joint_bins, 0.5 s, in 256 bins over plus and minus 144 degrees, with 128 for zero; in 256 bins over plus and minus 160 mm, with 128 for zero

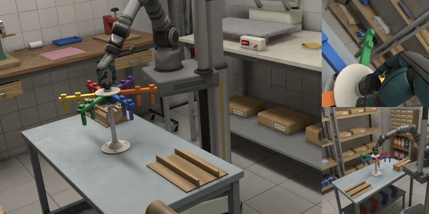R joints -40 24 13 91 -36 36 50, 431 383 277, 0 -1 -100, 92 40 -1, 28, tips 14 11 104, 13 67 106, 6 36 59. Torso joints 581. Base. Camera 685 2015 775, -25 -90 -35, -95 30 -9

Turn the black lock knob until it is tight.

156 146 160 115 146 141 58 86 127 129 128 128 128 128 128 128 129 128 128 128 128
